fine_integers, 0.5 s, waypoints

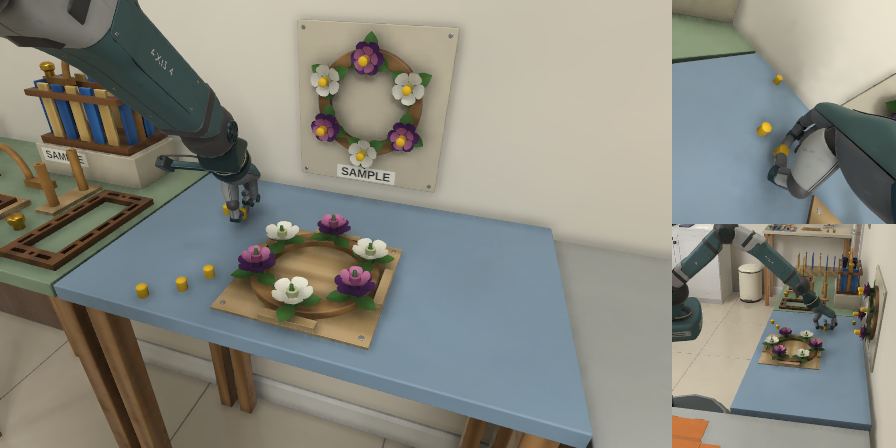R 679 -140 4, 0 0 -100, 97 -24 0, 3, tips 18 33 106, 18 59 108, 7 44 66. Base. Camera -1 -280 407, 85 -4 -52, -4 -100 2
67905,-14022,391,-24763,-19332,31,328,1833,3326,10574,1812,5944,10797,673,4363,6637,0,0,0

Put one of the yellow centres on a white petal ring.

62777,-21149,4401,-26047,-17582,-36,6,1842,3522,10469,1854,5573,10645,672,4462,6517,-11,0,2
